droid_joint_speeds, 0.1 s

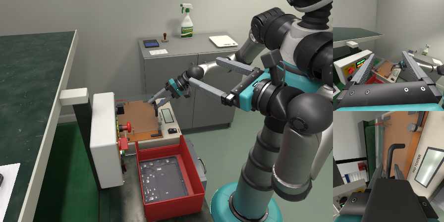R joints -20 42 0 119 -161 39 -62, 421 -291 132, 82 5 -57, -57 0 -82, 32. L joints 26 16 26 137 -87 92 3, 346 104 488, 45 -89 -7, -85 -45 27, 80. Torso joints 304. Camera 540 563 745, -16 -78 -60, -98 21 0

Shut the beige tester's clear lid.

[-0.44, -0.12, 0.45, 0.37, 0.22, 0.09, -0.25, 0.30, 0.01, 0.00, -0.01, -0.02, -0.01, 0.00, 0.00, 0.00, -0.001]
